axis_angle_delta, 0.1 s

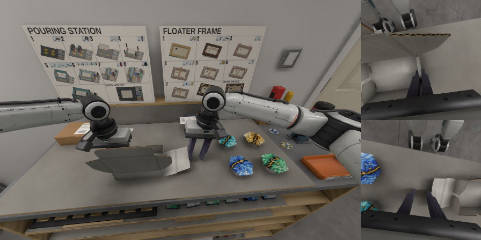R 454 -142 883, 1 14 -99, 12 98 14, 39. L 492 156 866, 1 0 -100, 13 99 0, 6. Base. Head -12 35. Camera 156 -18 1291, 80 -16 -58, -20 -98 0

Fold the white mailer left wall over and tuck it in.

right position: 0.4 3.1 3.0; rotation: 0.98 -0.22 -0.04 2.0
left position: -0.1 0.0 -0.3; rotation: 0.32 0.83 -0.45 0.4; gripper: 0.5
base: 0.0 0.0 0.0
head: 0.1 0.0
